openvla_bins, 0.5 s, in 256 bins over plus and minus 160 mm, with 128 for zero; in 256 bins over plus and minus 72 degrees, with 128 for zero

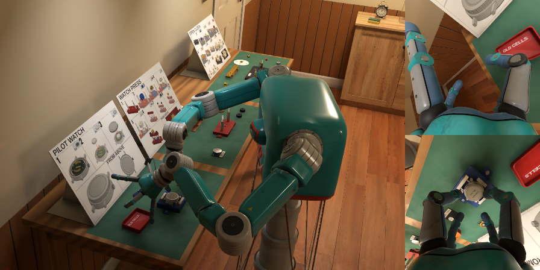R -104 175 1727, -5 86 50, -91 -25 34, 53, tips 0 -34 123, 33 0 123, 0 33 123, -33 0 123. L -230 210 1538, -74 56 36, 23 -29 93, 59, tips 0 36 117, 95 0 110, 0 -36 117, -95 0 110. Base. Camera 1108, 5 -87 -50

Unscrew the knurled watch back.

125 157 143 128 128 128 109 128 128 128 128 128 128 128 128 128 128 128 128 128 128 128 128 128 128 121 128 128 128 128 128 128 128 128 128 128 128 128 128 128 128
